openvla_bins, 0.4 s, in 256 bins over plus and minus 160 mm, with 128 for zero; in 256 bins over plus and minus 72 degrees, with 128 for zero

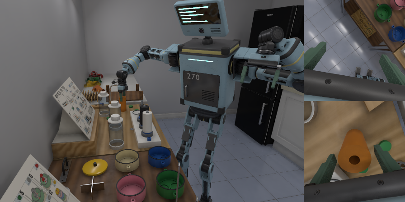R -250 -22 1668, -2 94 33, 14 -33 93, 78. L 450 -78 833, -29 96 -2, -79 -23 58, 110. Base. Camera 654, 1 -94 -33

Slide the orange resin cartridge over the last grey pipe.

128 135 130 128 128 128 180 128 128 128 128 128 128 255 128 128 128
